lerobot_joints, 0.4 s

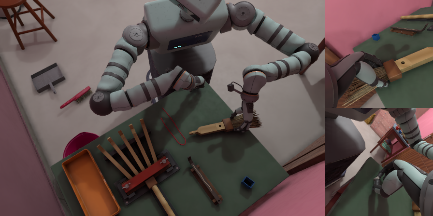R joints 99 61 -65 138 112 -65 16, 355 -21 6, 0 0 -100, -20 98 0, 0, tips 15 30 89, 16 45 91, 5 37 60. L joints 84 62 -49 126 81 -92 124, 556 77 20, 0 -43 -90, -99 -11 5, 40, tips 7 -12 106, 22 -61 106, 3 -68 106. Torso joints 72. Base. Camera 856 -251 947, -43 6 -90, 25 97 -5
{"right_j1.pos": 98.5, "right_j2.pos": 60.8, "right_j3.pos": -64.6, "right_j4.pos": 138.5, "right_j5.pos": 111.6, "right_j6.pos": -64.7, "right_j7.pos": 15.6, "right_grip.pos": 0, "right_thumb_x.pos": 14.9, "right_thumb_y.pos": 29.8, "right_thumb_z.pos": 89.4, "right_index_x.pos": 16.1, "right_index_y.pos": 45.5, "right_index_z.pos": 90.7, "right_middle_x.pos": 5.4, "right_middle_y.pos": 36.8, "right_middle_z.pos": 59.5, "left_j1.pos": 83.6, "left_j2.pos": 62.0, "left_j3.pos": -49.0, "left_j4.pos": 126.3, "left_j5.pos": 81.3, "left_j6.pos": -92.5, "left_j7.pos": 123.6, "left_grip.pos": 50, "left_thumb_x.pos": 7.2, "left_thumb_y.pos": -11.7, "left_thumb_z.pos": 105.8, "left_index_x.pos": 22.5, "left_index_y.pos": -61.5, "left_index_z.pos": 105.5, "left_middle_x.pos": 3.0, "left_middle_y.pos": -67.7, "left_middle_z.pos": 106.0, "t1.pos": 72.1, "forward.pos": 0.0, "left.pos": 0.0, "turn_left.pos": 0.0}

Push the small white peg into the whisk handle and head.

{"right_j1.pos": 103.4, "right_j2.pos": 61.9, "right_j3.pos": -63.4, "right_j4.pos": 134.6, "right_j5.pos": 114.8, "right_j6.pos": -65.7, "right_j7.pos": 20.2, "right_grip.pos": 0, "right_thumb_x.pos": 14.9, "right_thumb_y.pos": 33.4, "right_thumb_z.pos": 88.8, "right_index_x.pos": 16.7, "right_index_y.pos": 41.5, "right_index_z.pos": 89.7, "right_middle_x.pos": 5.4, "right_middle_y.pos": 36.9, "right_middle_z.pos": 55.1, "left_j1.pos": 83.3, "left_j2.pos": 61.8, "left_j3.pos": -49.2, "left_j4.pos": 126.3, "left_j5.pos": 80.8, "left_j6.pos": -92.4, "left_j7.pos": 123.6, "left_grip.pos": 31, "left_thumb_x.pos": 10.6, "left_thumb_y.pos": -40.7, "left_thumb_z.pos": 100.4, "left_index_x.pos": 20.4, "left_index_y.pos": -48.1, "left_index_z.pos": 102.5, "left_middle_x.pos": 3.2, "left_middle_y.pos": -52.8, "left_middle_z.pos": 102.3, "t1.pos": 71.9, "forward.pos": 0.2, "left.pos": 0.2, "turn_left.pos": 0.0}
